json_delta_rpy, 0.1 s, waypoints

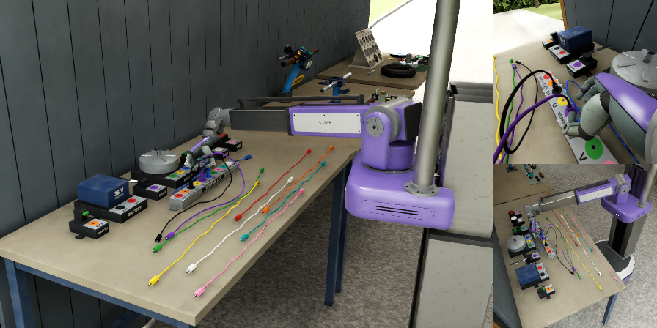R 703 -173 66, -42 52 -74, 86 48 -15, 14, tips 18 26 104, 17 71 106, 6 38 90, -8 31 77, -18 32 69. Base. Camera 37 1514 805, 26 -89 -37, -96 -29 1

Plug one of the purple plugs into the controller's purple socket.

{"arm": {"position": {"x": 9.0, "y": -17.2, "z": 47.9}, "rotation": {"roll": -10.2, "pitch": -6.1, "yaw": 1.6}, "grip": 0.14, "thumb": {"thumb_x": 0.2, "thumb_y": 0.4, "thumb_z": -0.2}, "index": {"index_x": -0.1, "index_y": -1.8, "index_z": 0.0}, "middle": {"middle_x": -0.3, "middle_y": 1.0, "middle_z": 2.4}, "ring": {"ring_x": 0.1, "ring_y": 0.3, "ring_z": 1.1}, "little": {"little_x": 0.2, "little_y": 0.5, "little_z": 2.1}}, "base": {"forward": 0.1, "left": 0.6, "turn_left": 0.0}}
